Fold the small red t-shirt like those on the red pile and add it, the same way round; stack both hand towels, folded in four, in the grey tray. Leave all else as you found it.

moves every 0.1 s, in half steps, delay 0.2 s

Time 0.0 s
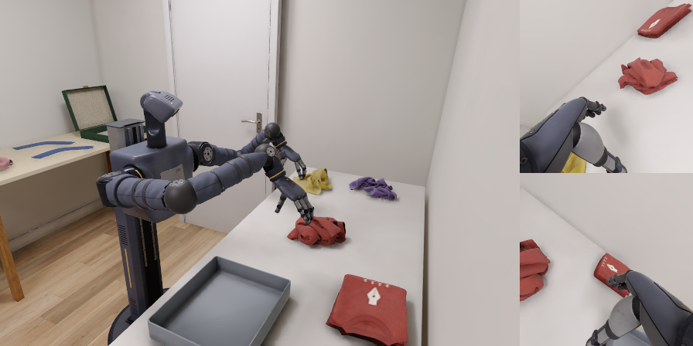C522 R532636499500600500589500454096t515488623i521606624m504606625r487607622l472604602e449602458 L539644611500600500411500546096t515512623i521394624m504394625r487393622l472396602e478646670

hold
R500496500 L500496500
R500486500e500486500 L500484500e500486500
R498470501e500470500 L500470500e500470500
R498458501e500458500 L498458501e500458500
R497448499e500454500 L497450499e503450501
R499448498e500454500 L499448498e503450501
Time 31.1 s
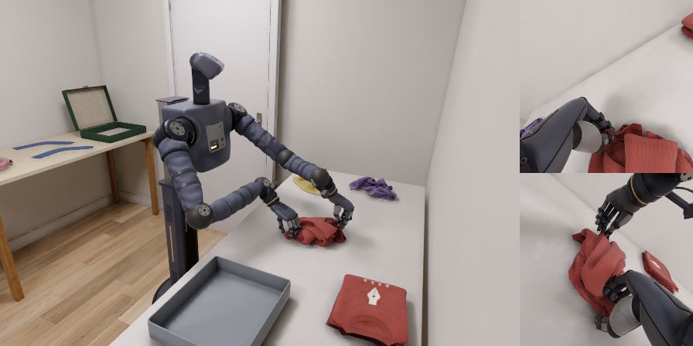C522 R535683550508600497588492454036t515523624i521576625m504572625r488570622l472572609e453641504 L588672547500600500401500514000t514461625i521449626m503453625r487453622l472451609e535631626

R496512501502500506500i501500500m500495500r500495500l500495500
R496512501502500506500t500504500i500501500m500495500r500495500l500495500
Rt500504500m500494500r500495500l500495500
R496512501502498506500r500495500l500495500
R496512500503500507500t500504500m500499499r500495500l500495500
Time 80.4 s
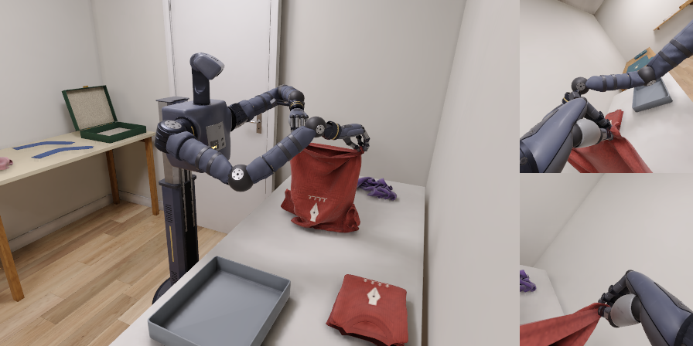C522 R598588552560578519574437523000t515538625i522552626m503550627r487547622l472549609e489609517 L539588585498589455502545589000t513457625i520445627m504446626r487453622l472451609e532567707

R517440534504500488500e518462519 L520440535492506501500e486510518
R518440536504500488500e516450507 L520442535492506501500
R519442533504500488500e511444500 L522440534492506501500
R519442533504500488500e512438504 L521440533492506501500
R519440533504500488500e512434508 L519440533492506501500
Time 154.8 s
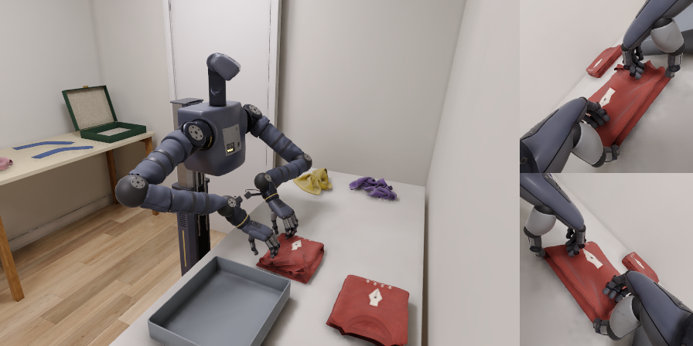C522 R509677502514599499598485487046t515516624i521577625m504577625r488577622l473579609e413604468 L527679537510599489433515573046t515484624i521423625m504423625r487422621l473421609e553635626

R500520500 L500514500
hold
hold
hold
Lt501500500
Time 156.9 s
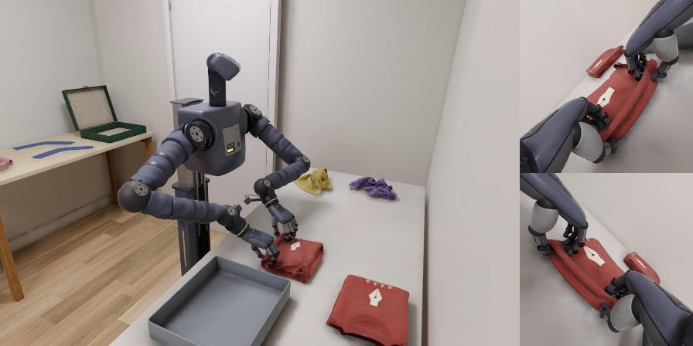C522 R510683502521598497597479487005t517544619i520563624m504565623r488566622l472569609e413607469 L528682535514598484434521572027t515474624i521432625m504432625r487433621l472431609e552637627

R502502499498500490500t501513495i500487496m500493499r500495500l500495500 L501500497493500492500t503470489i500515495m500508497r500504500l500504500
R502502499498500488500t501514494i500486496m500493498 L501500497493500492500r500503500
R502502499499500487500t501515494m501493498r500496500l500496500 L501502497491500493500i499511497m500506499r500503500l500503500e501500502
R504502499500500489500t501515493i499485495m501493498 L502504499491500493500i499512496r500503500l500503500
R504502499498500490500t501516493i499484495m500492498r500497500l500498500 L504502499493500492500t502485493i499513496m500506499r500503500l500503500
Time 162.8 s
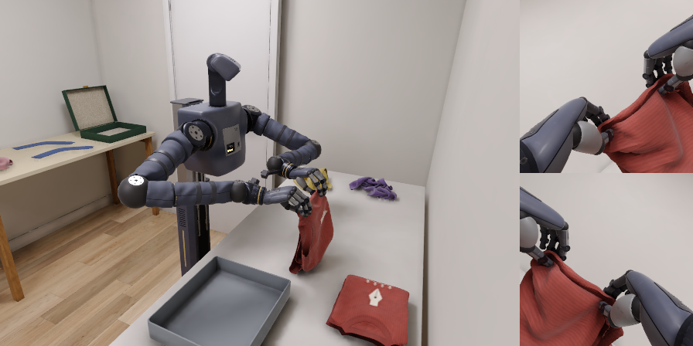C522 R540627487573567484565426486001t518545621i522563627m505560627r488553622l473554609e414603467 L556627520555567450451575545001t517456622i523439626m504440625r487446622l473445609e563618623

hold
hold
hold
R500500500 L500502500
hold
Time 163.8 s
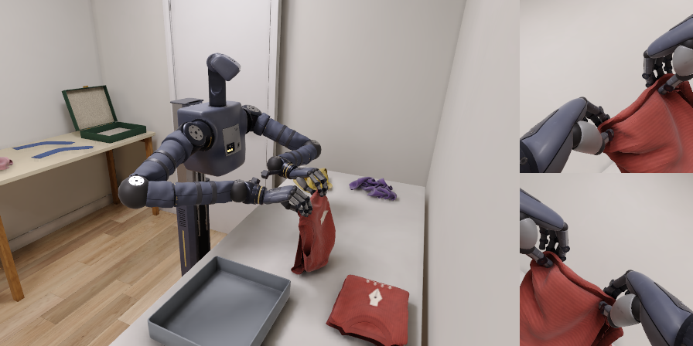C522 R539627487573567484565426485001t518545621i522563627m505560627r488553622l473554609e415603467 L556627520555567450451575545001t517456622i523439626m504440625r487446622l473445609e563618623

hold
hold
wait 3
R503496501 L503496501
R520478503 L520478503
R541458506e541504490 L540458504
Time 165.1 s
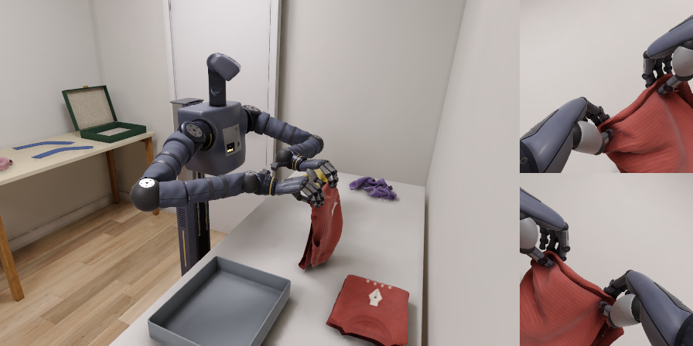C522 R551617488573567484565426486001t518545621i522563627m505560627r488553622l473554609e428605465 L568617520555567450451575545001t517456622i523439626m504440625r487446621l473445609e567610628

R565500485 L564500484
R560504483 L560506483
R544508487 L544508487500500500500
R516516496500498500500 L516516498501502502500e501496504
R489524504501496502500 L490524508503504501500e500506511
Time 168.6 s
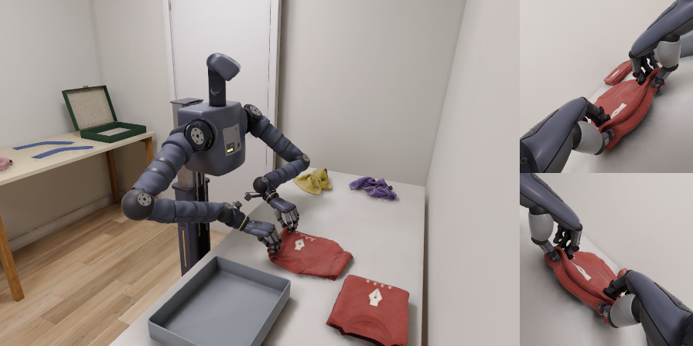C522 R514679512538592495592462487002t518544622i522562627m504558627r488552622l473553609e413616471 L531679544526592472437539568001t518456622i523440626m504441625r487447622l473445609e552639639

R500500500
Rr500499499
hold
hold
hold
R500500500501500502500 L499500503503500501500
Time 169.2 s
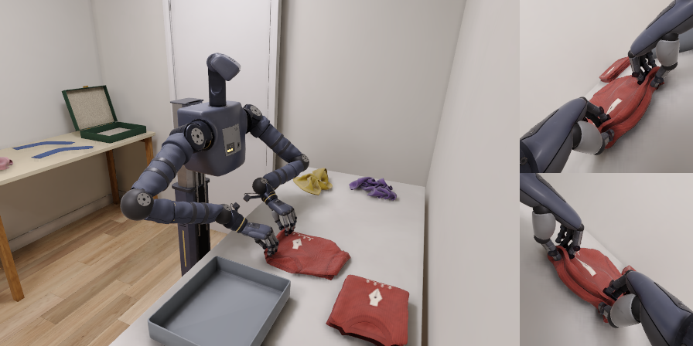C522 R514680512537593495592463488001t518544622i522562627m503558626r487552622l473553609e413615471 L530680544525593472437537568001t518456622i523440626m504441625r487447622l473445609e552639639

R498500501500500506500t500517492i498483493m501493496r500502500l499503501 L499500503503500503500t500483492i497514494m501506497r500497500l499497501
R496498501500500506500t498499499i499497497m501504498r500508500l499508501 L499498503504500505500t498502499i497501498m500496499r500488501l498489501e507492495
R497498503500500506500t497481502i499509499m501510499r500519500l499517501 L500498504506500504500t497520502i498489499m500488500r500485500l499482501
R494500502500500506500t497476502i500513499m501512499r501516500l500519500 L500498504506500504500t498524502i499486500m500487500r500483500l501487500
R496500501500500506500t498477502i500514500m500513500r501509499 L497500503506500504500t499522502i500486501m500488501r500488500l501491499
R496500500501500508500t499489501i500506500m500508500r500507500l501508499 L497500503504500505500t500510500i500494500m500494500r500493500l501494499
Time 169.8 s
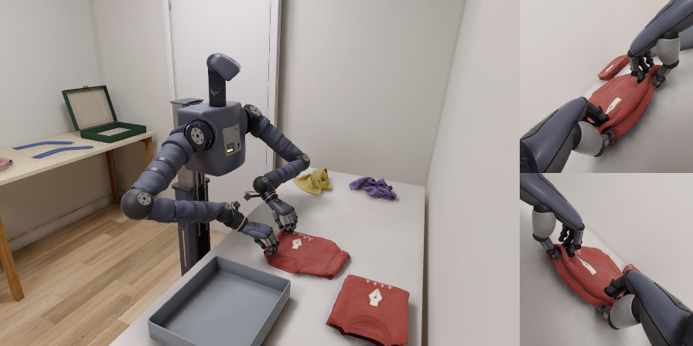C522 R513680512533594496594467488016t516534623i521565625m504565625r487565622l471565610e414615471 L530680545522595476436533570018t516467623i521434625m504434625r487434622l471431610e554638639

R494500502503500507500t500497500 L497500503504500505500t500503500i500499500m500498500
R494500500500500506500t500501500 L498500505506500504500
R496498500500500506500 L495498504506500504500
R496498500500500506500 L495498504504500505500
R494500500500500506500m500499500 L495500504504500505500t500499500
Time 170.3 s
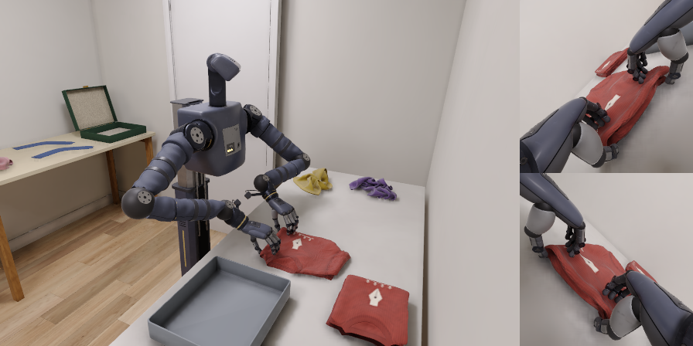C522 R511680512527596496596473488041t515519624i521575625m504575625r488574622l472577609e414613470 L529680547518596480435527571041t515481624i521425625m504426625r487425622l473424609e554638638

R494500500500500506500 L495500504506500504500
R493494498501500508500 L494496502506500504500
R492472495502498510500 L493480503507504506500
R491446493503496514500 L493462503510510509500
R489426489502496516500 L493450505513512510500e523464487
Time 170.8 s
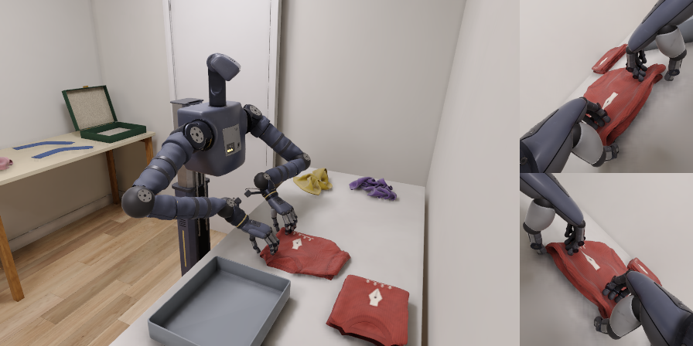C522 R509679512520598497597480488040t515519624i521575625m504574625r488574622l472577609e414610469 L527680548514598485434520573040t515481624i521425625m504426625r487425622l473424609e555637637

R490424485502494516500t500503500i500497500m500497500r500497500l500497500 L494448502513512510500t500497500i500503500m500503500r500503500l500503500
R491442482501488508500t501508499i500496500m500498500 L496456500509516507500t500493500i500504500m500502500
R495464481501482502500t500503500i500497500m500498500 L497468499505518502500t500498500i500503500m500502500l500502500
R501474476502478499500t501509498i500496499m500498499 L499476498503520501500t500492499i500505499m500502500
R508476471501478497500t500498500i501500500m500499500 L498478494503520501500t500502500i501500500m500501500
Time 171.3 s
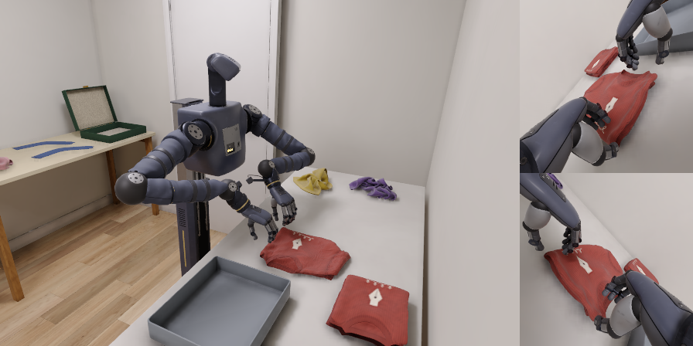C522 R506663508509600499599491495033t515524624i521572625m504572625r488572622l472574609e410597467 L526668548505600493443508582033t515476624i521428625m504428625r487428622l473426609e560628636

R516478464500478496500i500501500 L497478493503520501500i500499500
R522480462501478497500t499495501m500501501 L496480491503520501500
R528482457501478497500 L496482489503520501500
R534484455501478497500 L497482486503520501500
R539486451501478497500 L494484485503520501500
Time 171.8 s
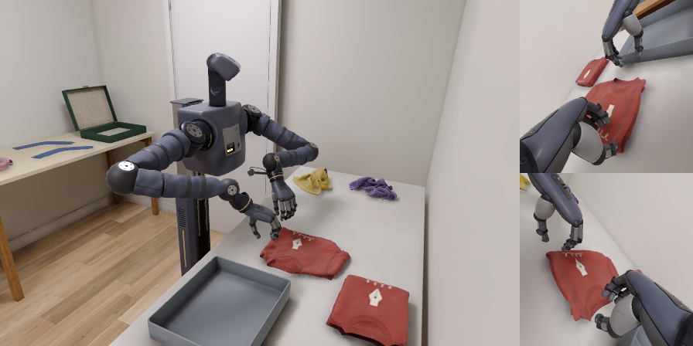C522 R510657500511599502598488515034t515523624i521571625m504571625r488572622l472574609e408593468 L525662547503600495459506591033t515477624i521429625m504429625r487428622l473426609e563623635

R544486447500478496500 L493486483503520501500e510474487
R550488442500478496500 L492488484503520501500
R556490440501476497500 L491488482503520501500
R562492437501476497500 L492492479503522501500
R566492433500478496500e572526491 L493494477503522501500
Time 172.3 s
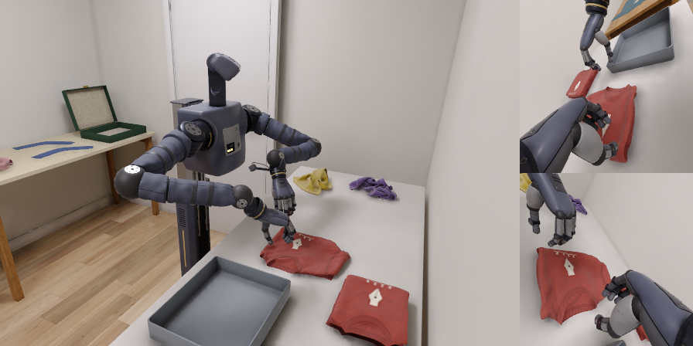C522 R522653485513599506593485535035t515522624i521571625m504572625r488572622l472574609e418598465 L523658543502600497477503597034t515478624i521429625m504429625r487428622l473426609e565617632

R572496427499478496500e588526494 L491496478503520501500
R571498428499480496500e596528499 L489496478503518501500
R545500455499488498500e561516502 L495498487
L499498496501504502500
hold
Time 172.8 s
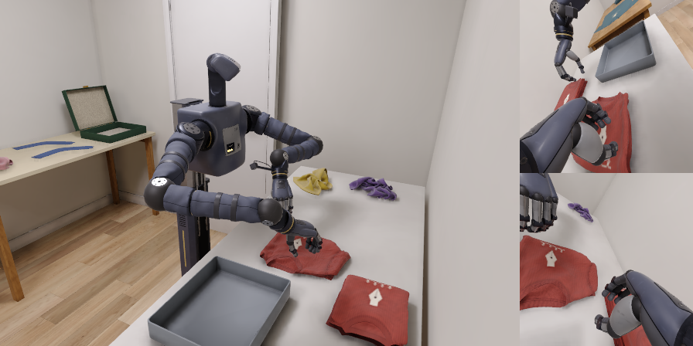C522 R540652467515598510583482552035t515522624i521571625m504572625r488572622l472574609e439605464 L520657537500600500495500600034t515478624i521429625m504429625r487428622l473426609e566614627

R496498501
hold
hold
L502502499
R500500500
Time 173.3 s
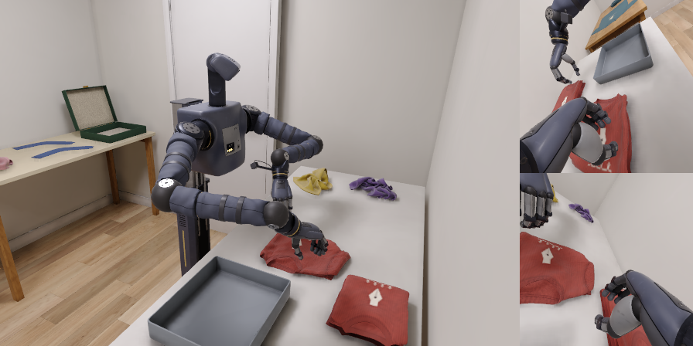C522 R541652467515598509583483553035t515522624i521571625m504572625r488572622l472574609e439604464 L520656537500600500496500600034t515478624i521429625m504429625r487428622l472426609e566613627

L500500500
hold
hold
R511516506505490496500t500502500i500498500m500498500r500498500l500498500 L487506471500490500500r500501500l500501500
R520530514508482493500t501506499m500498499 L473514442500480500500t500496500i500502500m500501500
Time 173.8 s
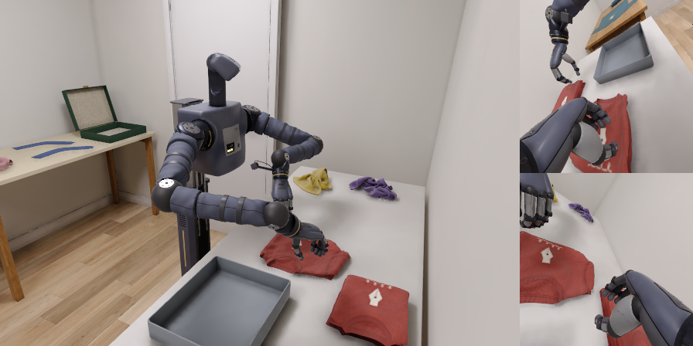C522 R541652466515598509583483553035t515522624i521571625m504572625r488572622l472574609e439604464 L521657536500600500496500600034t515478624i521429625m504429625r487428622l473426609e566614627

R523538515511480489500t500502500m500498500 L468520429500476500500t500499500i500501500
R522536513511480489500t500506499i500497500m500498500 L471522432499476498500t500495500i500502500
R519534516509480490500t500498500i500501500m500501500 L472520440499478498500t500501500i500499500
R519530516509480490500i500501500m499500500 L473520448500478500500i500499500e461512438
R517532515509480490500t500497501i500501500 L478520455500476500500i500499500
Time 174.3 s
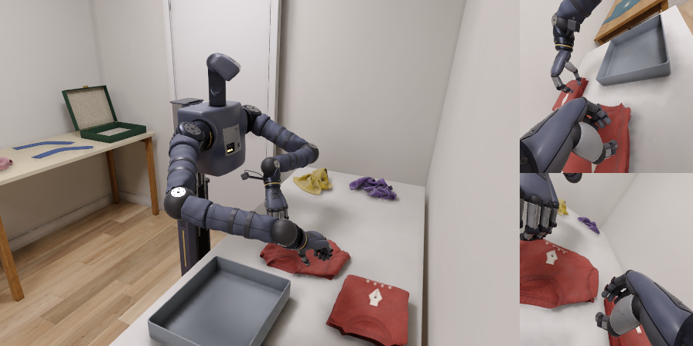C522 R547660471521596521571471564027t515527624i521568625m504569625r488570622l472572609e448613468 L513662520500600500476500597029t515474624i521430625m504430625r487429622l472427609e556620609

R516532513509480490500 L481520458497476499500
R513532512509480490500m501500500 L486522465497476499500
R511532513509480490500m501500500 L490524474500478500500
R510530513508486493500 L491526482500484500500
R508532514505494496500 L492528486500492500500
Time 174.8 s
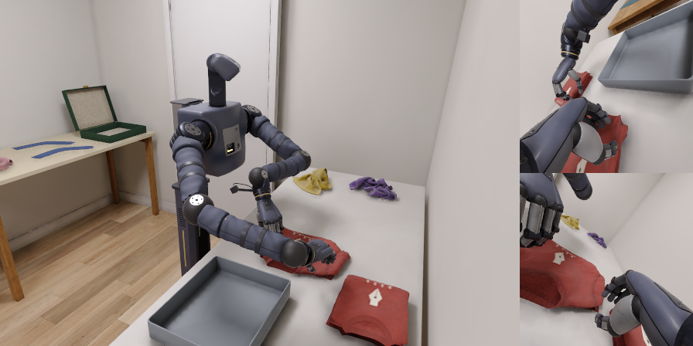C522 R551669475524591534554459573030t515524625i521569625m504569625r488570622l472572609e461620473 L509668509500600500455500589032t515477624i521429625m504430625r487429622l472427609e546623597

R504534511503496497500 L495530487500494500500
R504534509505496496500 L496534489500494500500
R505530509506496498500 L496532491499494498500e478524498
R506528510504498499500 L497528493499494498500e475532503
R507520512503496497500 L498520494498494501500e479524502
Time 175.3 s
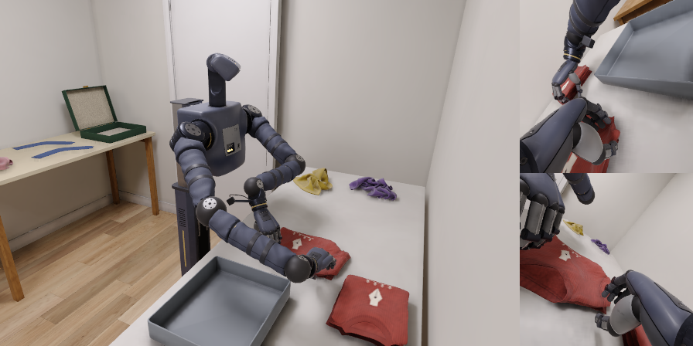C522 R552678478526588540549452573030t515524625i521569625m504569625r488570622l472572609e468624479 L507677506500600500449500586032t515477624i521429625m504430625r487429622l472427609e540628595

R506514515505496496500 L497514497
R509506518 L497508499500498500500
R511502522
R515498527
R513500527
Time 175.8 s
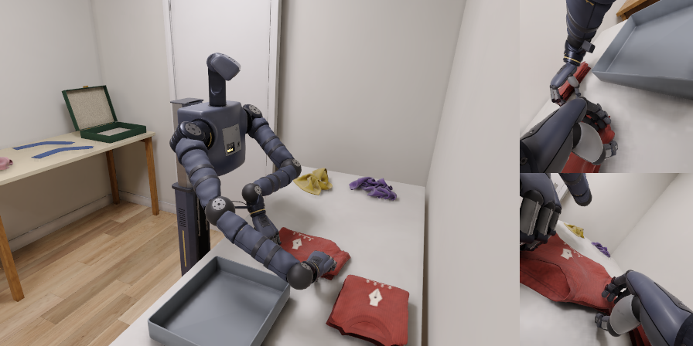C522 R555681483527586543546450573030t515524625i521569625m504569625r488570622l472572609e472626482 L507680505500600500446500584032t515477624i521429625m504430625r487429622l472427609e537632595

R509500518
hold
hold
hold
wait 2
R501498502 L501498502
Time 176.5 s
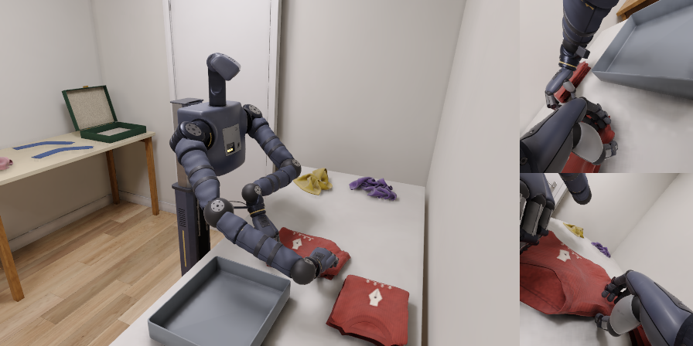C522 R556681486527586542546450573030t515524625i521569625m504569625r488570622l472572609e471627482 L507679505500600500446500584032t515477624i521429625m504430625r487429622l472427609e537632595

hold
R498498501
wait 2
R500500500
Rt500505500i500497500m500496500r500495500l500496500 Lt500497500i500504500m500504500r500505500l500504500
Ri500496500m500495500r500494500l500495500 Lt500496500l500505500
Rt500505500i500496500m500495500r500494500l500495500 Li500504500m500505500r500505500l500505500
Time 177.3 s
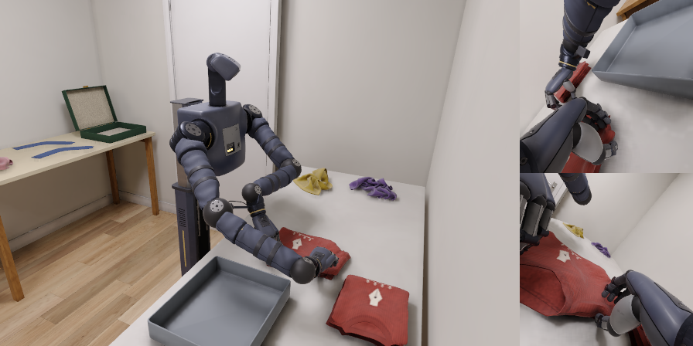C522 R556681486527586542546450573030t515524625i521569625m504569625r488569622l472572609e471627482 L507679505500600500446500584032t515476624i521430625m504430625r487429622l472427609e538632595

Rt500505500i500496500m500495500r500494500l501494500 Lt500497500i500504500m500505500r500506500l500505500
Rt500504500i500496500m500495500r500494500l501494500 Lt500497500i500504500m500505500l500505500
Rt500505500i500496500m500495500r500494500l500494500 Li500505500m500505500r500506500l500505500
Rt500505500i500496500m500495500r500494499l500495500 Lt500497500i500505500m500505500r500506500l500505500
Rt500505500i500496500m500495500r500494499l500495500 Lt500497500i500505500m500505500r500506500l500505500
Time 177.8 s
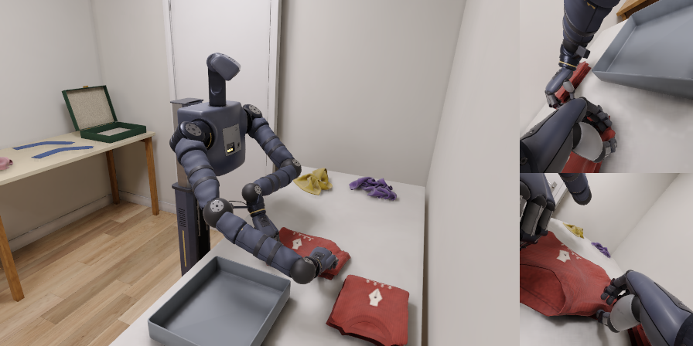C522 R556681486527586542546450573015t515532625i521563625m504561625r488559622l473563609e471627482 L507679505500600500446500584019t515471624i521436625m504438625r487438622l472436609e538632595

Rt500505500i500496500m500495500r500494500l500494500 Lt500496500i500505500m500505500r500506500l500505500
Rt499505500i500495500m500495500l500494500 Lt500496500i500505500m500505500r500506500l500505500
Rt499505500i500495500m500495500r500495500l500494500 Lt500496500i500505500m500505500r500506500l500505500
Rt500506500i500495500m500494500r500495500l500494500 Lt500496500i500506500m500505500r500506500l500505500
Rt500507500i500494500m500494500 Lt500495500i500506500m500505500l501506500
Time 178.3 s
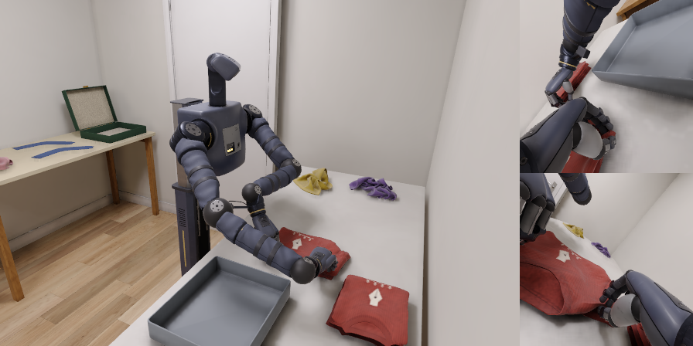C522 R556681486527586542546450573001t515539625i521556625m504554626r487551622l472554610e471627482 L507679505500600500446500584008t515467624i521444626m504445625r487447622l472443609e537632595

Rt500508499i500493499m500494499 Lt500494500i500507499m500506500r500503499l501505500
Rt500504498i500492498 Lt500494500i500507498
Rt502518494i499489496m500493496 Lt500493500
Rt503531489i498484494m501490495 Lt501490497i499506498m500505497
Rt505540482i497480491m501488493 Lt502477491i498512495m501508495
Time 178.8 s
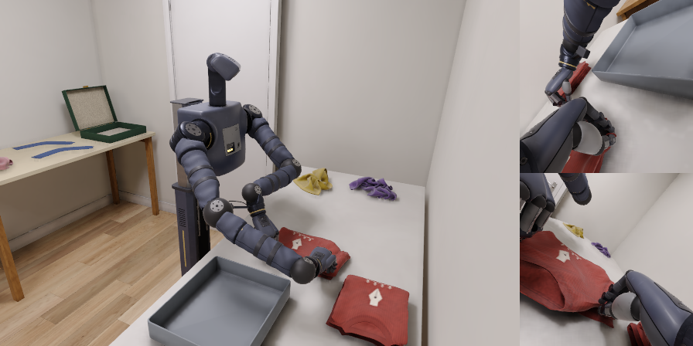C522 R556681486527586542546450573000t514538626i522552626m504550627r487547622l472549610e471627482 L507679505500600500446500584000t515465626i521450626m504450627r487453621l473450609e538632595

Lt504466485i498518492m501511494
Lt505463483i498519491m502511494
Ri496480491 Lt505464483m502511494
hold
hold
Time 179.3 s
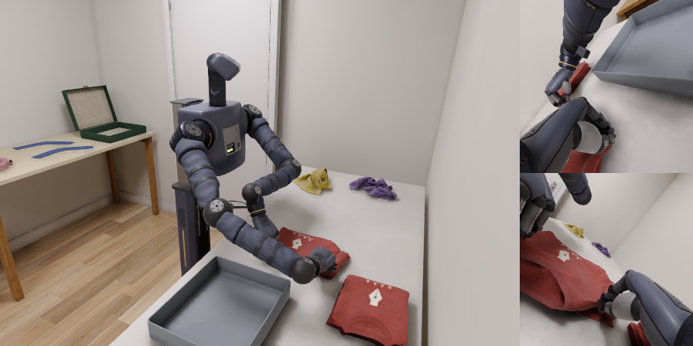C522 R556681486527586542546450573000t516542626i523552626m509551627r487547622l472549610e471627482 L507679505500600500446500584000t514464625i521451625m506450627r487453621l473451609e538632595

hold
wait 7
R501476502498502501500e483490483 L499476503500502500500
R502454506498504501500e468482472 L502452506500504500500
R504444509498504501500 L504440509500504500500
R503448514499504503500 L505444513500504500500
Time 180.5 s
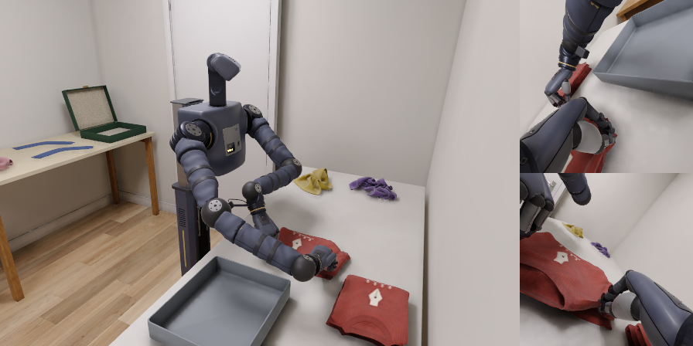C522 R557676486527587541547451573000t516542626i522552626m509551627r487547622l472549610e468625479 L507674506500600500448500585000t515464625i521451625m508450627r487453621l473451609e539630595

R506448515497504503500 L508446516500506500500
R508450516496504501500 L511448517
R510450520498504501500 L511448522500504500500e532464505
R511452524 L512450525500506500500e542446507
R513452527498504501500 L516452530500506500500e547434512
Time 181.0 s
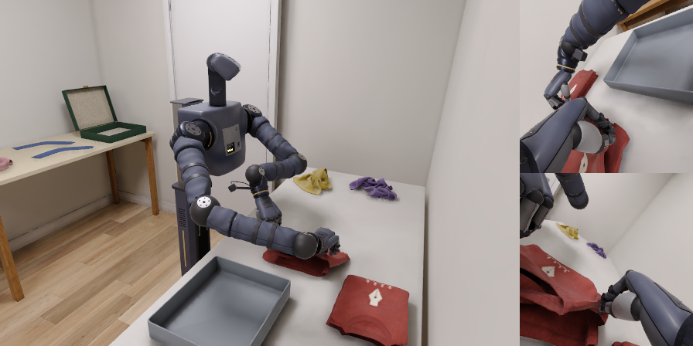C522 R558662491527588538551453572000t516542626i522552626m509551627r487547622l472549610e462621474 L509660510500600500451500587000t515464625i521451625m508450627r487453621l473451609e545624596

R517454532 L517454534501504502500e541444518
R518456536498504501500 L520456540502504499500e534464526
R519458538499504503500 L520456541502506499500e529476530
R518462540497504503500 L521460543e532482537
R521464543498504501500 L524462546500504500500e530482540
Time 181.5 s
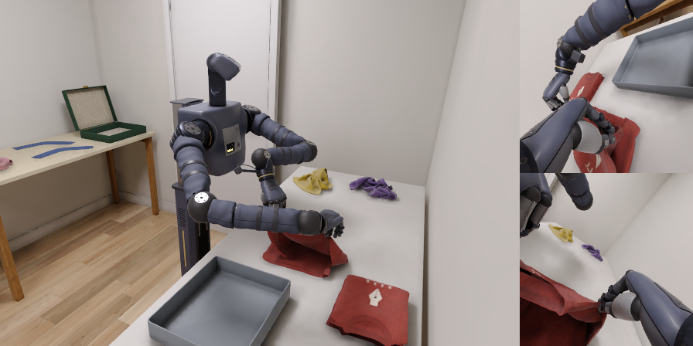C522 R563650499527589536554455571000t516542626i522552626m509551627r487547622l472549610e462616472 L514648519500600500456500590000t515464625i521451625m508450627r487453621l473451609e556611602

R522466545498504501500 L526466550500506500500
R523468549498504501500 L527468552501506502500
R524472551498504501500e522482502 L527472554501504502500
R524476551497504503500 L526476556500504500500
R525480553497504503500 L527480558502506499500
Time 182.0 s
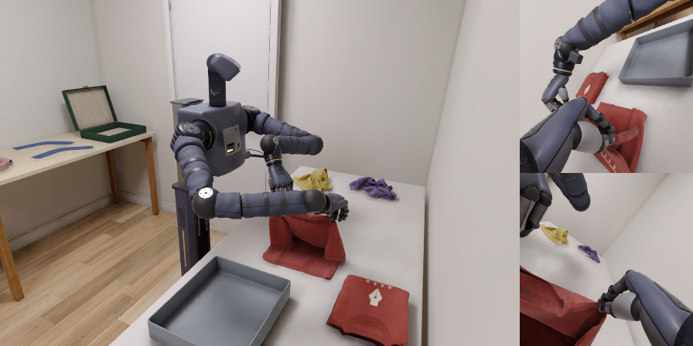C522 R569642511527591533557458570000t516542626i522552626m509551627r487547622l472549610e466613472 L521638533500600500459500591000t515464625i521451625m508450627r487453621l473451609e564608615

R525484554498504501500 L529484557502506499500e519506566
R527484554498504501500 L531486559500504500500
R528486556498504501500 L530490561500504500500
R529490557498504501500 L531492563500504500500
R527496558498504501500e536484516 L531494563501506502500
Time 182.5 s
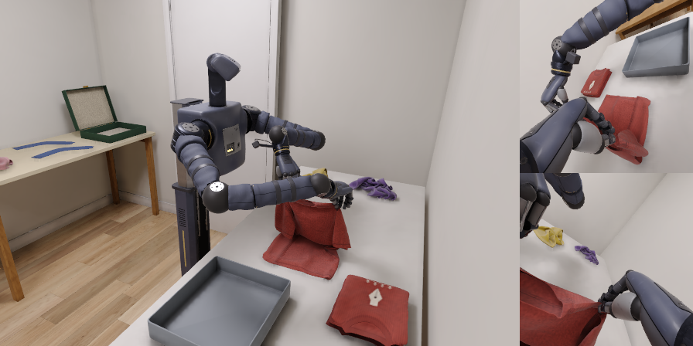C522 R576637525526592530561460569000t516542626i522552626m509551627r487547622l472549610e474609475 L529634549500600499464501593000t515464625i521451625m508450627r487453621l473451609e569607633

R528496556498504501500 L533498562503506501500
R528502556497504503500 L532504560502504499500
R528508556497504503500 L530510561500504500500
R526510556498504501500 L530510561500506500500
R526510556498504501500 L530514561
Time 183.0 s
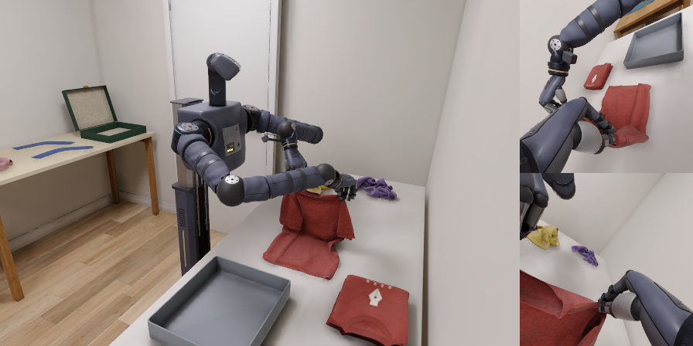C522 R583637541525593527564463568000t516542626i522552626m509551627r487547622l472549610e485606481 L537634565500600500468500595000t515464625i521451625m508450627r487453621l473451609e568607657

R525512554498504501500 L530516559500504500500
R527516552498504501500e537488529 L527520558500506500500
R524522551499504503500e536492531 L528522556500506500500
R523524549499506503500 L528526556
R523530549498506501500 L527532554500504500500
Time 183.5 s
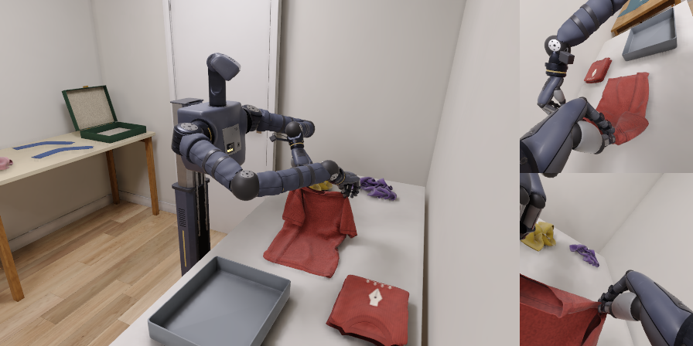C522 R591641555524594525567465566000t516542626i522552626m509551627r487547622l472549610e494605489 L545639581500600500473500596000t515464625i521451625m508450627r487453621l473451609e561605681

R522532545496504501500 L524536551500506500500
R521534543 L523536547502506499500
R520534540498504501500 L523538543502504499500
R519538538499506503500 L522542541500504500500
R518540536499504503500 L520544540500504500500
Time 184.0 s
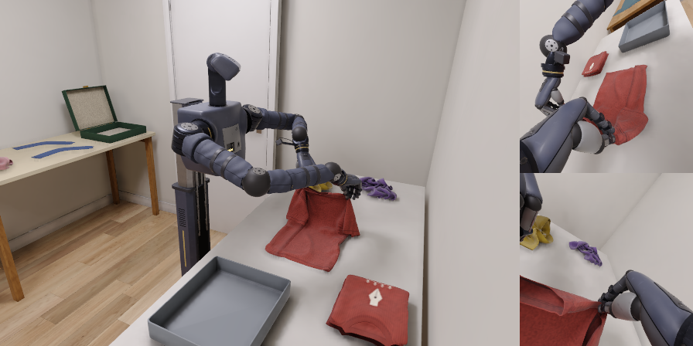C522 R596650567524595522570468564000t516542626i522552626m509551627r487547622l472549610e502607499 L552649595500600500477500597000t515464625i521451625m508450627r487453621l473451609e550601698

R515542533498504501500 L517546538500504500500
R513544529496504501500 L515548533500506500500
R511546524496504501500 L513550527500506500500
R510548520499504503500e512514532 L511550522500504500500
R508548516499504503500 L509552518500504500500
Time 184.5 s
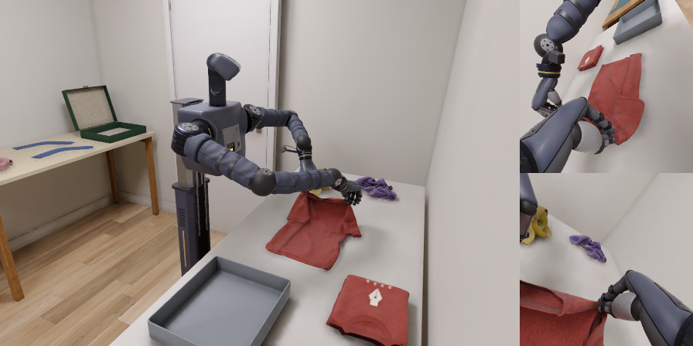C522 R600662576522596519573471562000t516542626i522552626m508551627r487547622l472549610e506612509 L556661604500600500481500598000t515464625i521451625m508450627r487453621l473451609e543599706

R508548514498504501500 L508552514500506500500
R507552512498504501500 L505554513
R505554509499504503500 L504556509500504500500
R502550506499504503500 L503552507500504500500
R501530504498504501500 L501532504500504500500
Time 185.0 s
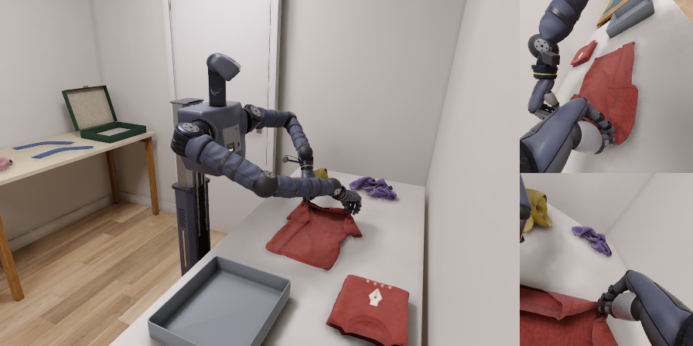C522 R602676579521596517576473560000t516542626i522552626m508551627r487547622l472549610e508618518 L558676608500600500485500599000t515464625i521451625m508450627r487453621l473451609e542602706

L500510500
hold
hold
R499500498 L500500500
hold
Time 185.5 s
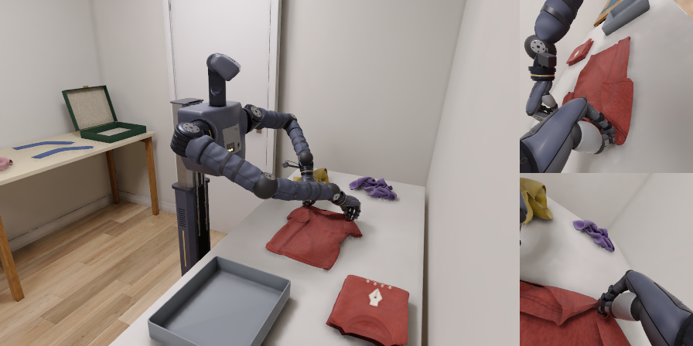C522 R603680580521597516577474559000t516542626i522552626m508551627r487547622l472549610e508619520 L558680608500600500487500599000t515464625i521451625m508450627r487453621l473451609e542603705

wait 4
Rt502529487i497485493m496490494r500504500l500503500 Lt503471487i498513494m497509495r500496501l499497500
Rt500507495i498500498m496503497r499514502l498512501 L502500499t501490495i500497499m496496498r500489501l497489501
Rt500489499i499514499m498518500r499523502l500519500 Lt501509499i500483501m498482500r499482501l499480501
Rt501483499i501516499m500518499r500516500l500517500 Lt501515499i501480500m498481499r500481501l500482500
Rt500477500i501516499m500515499l501509499 Lt501518501i500482500m499484499r501489499
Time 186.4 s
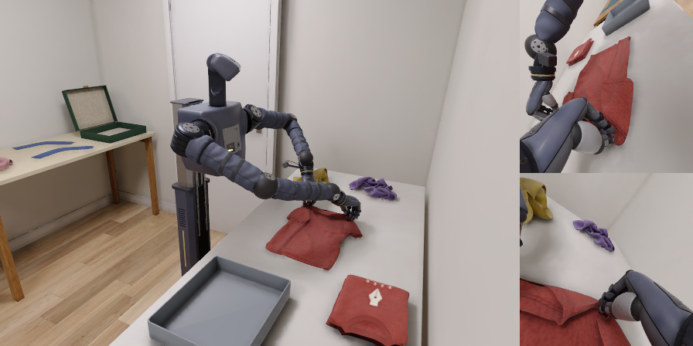C522 R603680580521597516577474559000t515543625i520556626m504554626r487555623l471556610e508619520 L559680608500600500487500599000t514462624i520448625m505447626r487446622l471444610e542603705

Rt499487500i500507500m499506499r501505498l501507499 Lt500509500i500491499m499492499r501492499l501493499
Rt500495500m500502500 Li500497500m500497500
Ri500499500
R501500502t500501500m500499500r500501500 L500500500
Li500501500
